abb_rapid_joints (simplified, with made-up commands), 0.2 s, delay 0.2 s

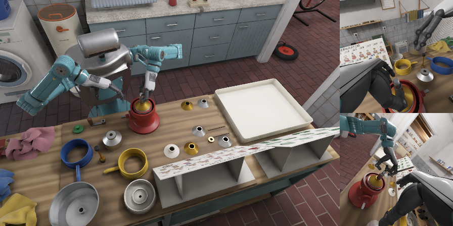R joints 140 39 -63 91 105 -85 13, 558 -121 1095, 11 13 -99, 64 75 17, 96, tips 15 -12 123, 21 106 124, 4 106 125. L joints 134 32 -72 92 100 -73 57, 589 24 1034, -17 -46 -87, -94 34 0, 26, tips 16 -19 107, 16 -76 107, 6 -44 75. Torso joints 62. Base. Camera 1196 -289 1767, -47 40 -79, 60 80 4
T_ROB_R: MoveAbsJ [139.5,39.1,-62.8,90.6,105.1,-85.4,13.1], v10, fine, tool0;
T_ROB_R: g_MoveTo 96.0;
T_ROB_R: Set_thumb [15.0,-12.0,123.1];
T_ROB_R: Set_index [21.2,105.7,124.2];
T_ROB_R: Set_middle [4.1,106.3,125.3];
T_ROB_L: MoveAbsJ [134.1,32.0,-72.0,91.8,99.8,-72.6,56.9], v10, fine, tool0;
T_ROB_L: g_MoveTo 26.2;
T_ROB_L: Set_thumb [15.9,-18.5,106.7];
T_ROB_L: Set_index [16.2,-75.6,107.4];
T_ROB_L: Set_middle [6.0,-43.9,74.9];
Set_torso [62.0];
Set_base [0.0,0.0,0.0];

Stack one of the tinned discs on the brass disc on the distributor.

T_ROB_R: MoveAbsJ [139.4,39.2,-62.8,90.7,105.1,-85.3,13.0], v10, fine, tool0;
T_ROB_R: Set_index [21.2,105.6,124.3];
T_ROB_L: MoveAbsJ [134.1,36.7,-68.6,87.0,103.5,-77.9,48.3], v300, fine, tool0;
T_ROB_L: g_MoveTo 26.0;
T_ROB_L: Set_thumb [15.9,-18.5,106.8];
T_ROB_L: Set_index [16.4,-75.9,108.2];
T_ROB_L: Set_middle [6.0,-43.3,75.3];
